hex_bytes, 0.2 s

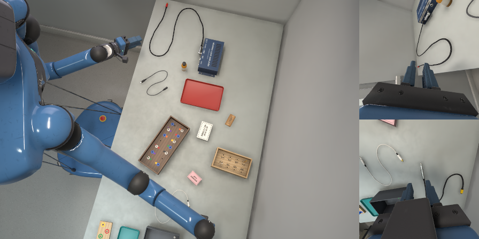R 95 1365 -120, 0 100 0, 97 0 -24, 34. L -203 1357 763, 77 36 52, -30 93 -20, 21. Base. Camera 1501, 0 97 25, 100 0 0

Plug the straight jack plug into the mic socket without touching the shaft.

800800800800800800A36800800800800800800C5E7DA75A84B
